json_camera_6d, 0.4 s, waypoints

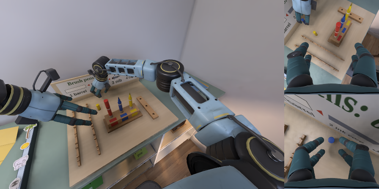R -265 -16 620, -37 54 76, 49 -58 65, 36, tips 19 -26 131, 19 26 132, -19 26 131, -19 -26 131. L -221 53 332, 27 28 92, 88 32 -36, 112, tips 18 65 131, 19 -65 131, -19 -65 131, -19 65 131. Base. Camera 470, 0 -75 -67
{"right": {"position": [-0.265, -0.016, 0.620], "rotation": [-0.792, -0.608, 0.045, 0.485, -0.584, 0.651], "gripper": 0.036, "thumb": [0.019, -0.026, 0.131], "index": [0.019, 0.026, 0.132], "middle": [-0.019, 0.026, 0.131], "ring": [-0.019, -0.026, 0.131]}, "left": {"position": [-0.221, 0.053, 0.332], "rotation": [0.393, -0.906, 0.158, 0.878, 0.319, -0.357], "gripper": 0.112, "thumb": [0.018, 0.065, 0.131], "index": [0.019, -0.065, 0.131], "middle": [-0.019, -0.065, 0.131], "ring": [-0.019, 0.065, 0.131]}, "base": [0.000, 0.000, 0.000]}

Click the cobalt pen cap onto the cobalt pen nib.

{"right": {"position": [-0.266, 0.000, 0.633], "rotation": [-0.792, -0.609, 0.044, 0.485, -0.584, 0.651], "gripper": 0.020, "thumb": [0.019, -0.018, 0.131], "index": [0.019, 0.017, 0.132], "middle": [-0.019, 0.019, 0.131], "ring": [-0.019, -0.019, 0.131]}, "left": {"position": [-0.221, 0.052, 0.332], "rotation": [0.393, -0.906, 0.158, 0.878, 0.319, -0.357], "gripper": 0.112, "thumb": [0.019, 0.065, 0.131], "index": [0.019, -0.065, 0.131], "middle": [-0.019, -0.065, 0.131], "ring": [-0.019, 0.065, 0.131]}, "base": [0.000, 0.000, 0.000]}
